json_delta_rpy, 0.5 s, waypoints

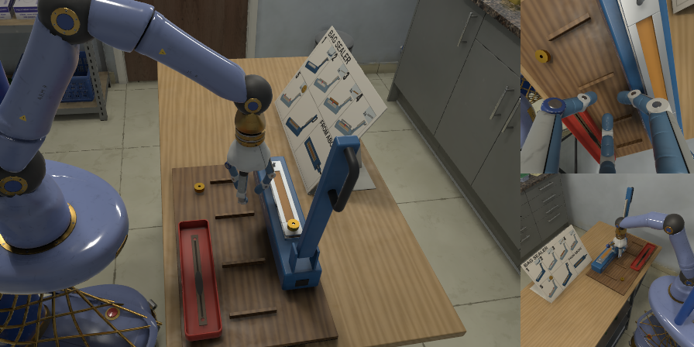R 487 164 115, 0 0 -100, 86 -52 0, 35, tips 0 -25 146, 22 13 146, -21 13 146. Base. Camera 619 -518 818, -11 72 -68, 97 21 7

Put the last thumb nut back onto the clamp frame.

{"arm": {"position": {"x": -95.4, "y": 47.1, "z": -38.4}, "rotation": {"roll": 0.2, "pitch": 0.4, "yaw": 60.7}, "thumb": {"thumb_x": 0.0, "thumb_y": -0.1, "thumb_z": 0.0}, "index": {"index_x": 0.1, "index_y": 0.1, "index_z": 0.0}, "middle": {"middle_x": 0.3, "middle_y": 0.7, "middle_z": 0.3}}, "base": {"forward": 0.1, "left": 0.0, "turn_left": 0.0}}
